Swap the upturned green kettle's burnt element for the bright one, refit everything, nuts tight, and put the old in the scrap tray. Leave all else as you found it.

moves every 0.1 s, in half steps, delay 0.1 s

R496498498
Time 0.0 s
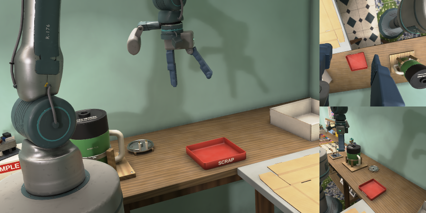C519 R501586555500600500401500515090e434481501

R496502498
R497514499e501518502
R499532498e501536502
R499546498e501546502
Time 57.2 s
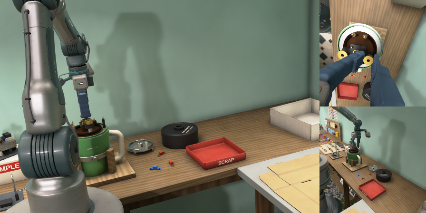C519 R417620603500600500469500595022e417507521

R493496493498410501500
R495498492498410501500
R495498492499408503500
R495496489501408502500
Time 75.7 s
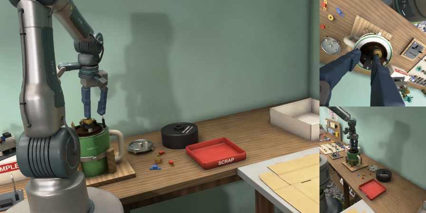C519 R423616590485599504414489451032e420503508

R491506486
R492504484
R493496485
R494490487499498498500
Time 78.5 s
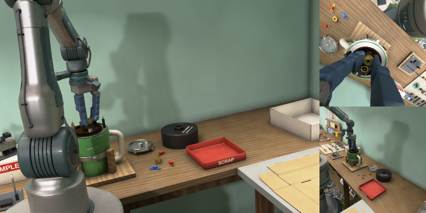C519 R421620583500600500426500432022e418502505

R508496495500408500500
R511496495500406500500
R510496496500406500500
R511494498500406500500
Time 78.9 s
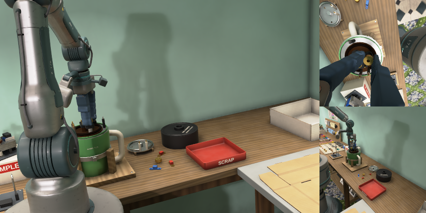C519 R423620583500600500485500401022e418502505

R512494500500406500500
R510494501500406500500
R508496502500408500500
R509496504500408500500
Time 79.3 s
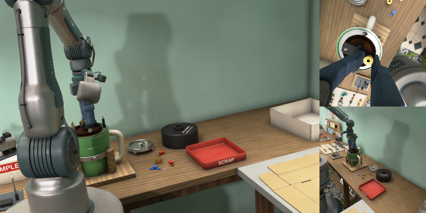C519 R425620583500600500551500414022e419502505

R508498505500406500500
R506498506500412500500
R504496502502444499500
R502496499502478499500
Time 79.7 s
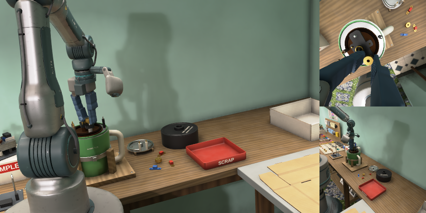C519 R426620584500600499592500461022e419503506

hold
hold
R500486500
R502470499
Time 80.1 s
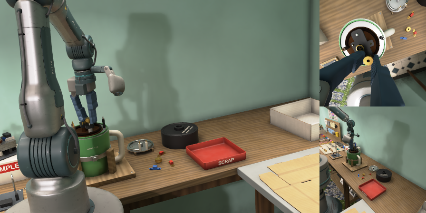C519 R426619584501600500594500465022e419502506

R513458501500504500500
R528458506500506500500
R557474519500510500500
R584498528500514500500
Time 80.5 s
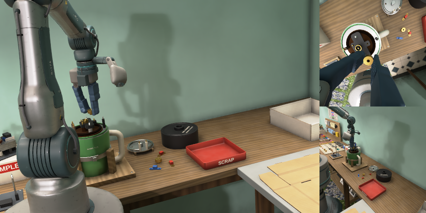C519 R430612586500600500593500463022e419502503

R602522535500520500500
R610540535500524500500
R611552534501528497500
R608560533501530497500
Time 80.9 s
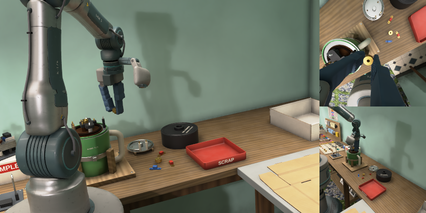C519 R452617593499600500586501449022e425505514

R604566534501532497500
R600572534501532497500
R596578532501532497500
R592584530502532499500
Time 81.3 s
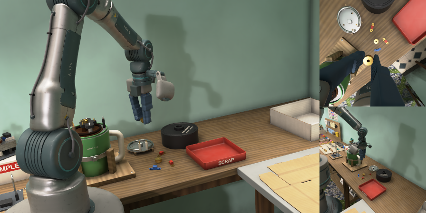C519 R473632601499600499572500431022e438512529

R585590529502530499500
R578596526502528496500
R563598522502524496500
R547596515501518497500
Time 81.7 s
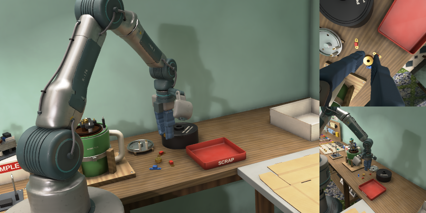C519 R491651607499600499556500417022e452524543

R527580509502512499500
R510560505502508499500
R500538500
R497526499
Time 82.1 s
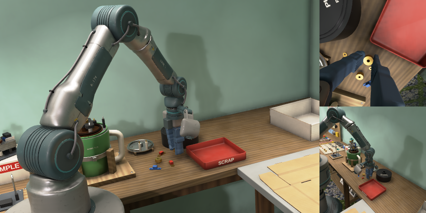C519 R497667609499600500549500413022e460535551

R497516499
R497510499
R497506499
R499504498
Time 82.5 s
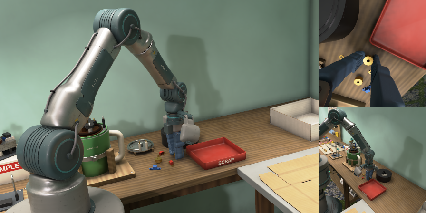C519 R497671609500600500549500413022e461538553

hold
hold
R498500497500500500510
hold
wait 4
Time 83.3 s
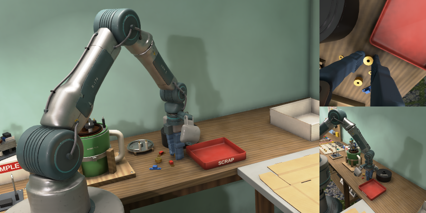C519 R497671609500600500549501413022e461538553

hold
hold
R498488497
R500470496
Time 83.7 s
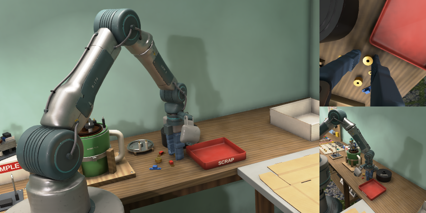C519 R497672609500600500549500413032e461538553

R498450497500504500507
R496438498500508500500
R486422497500518500500
R473402495498530501500
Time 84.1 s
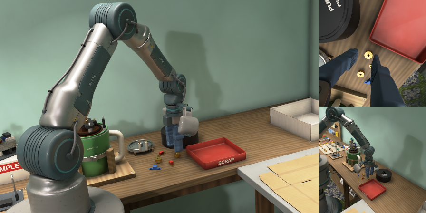C519 R497661608500600500545500411039e459534550

R455386495497544502500
R435384494498556504500
R416390491496564505500
R401400489494570506500
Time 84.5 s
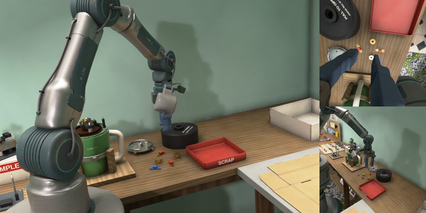C519 R486639607498600500513500401039e450522541

R390412491493574504500
R382422489493578504500
R377432488493578504500
R371442487492576505500
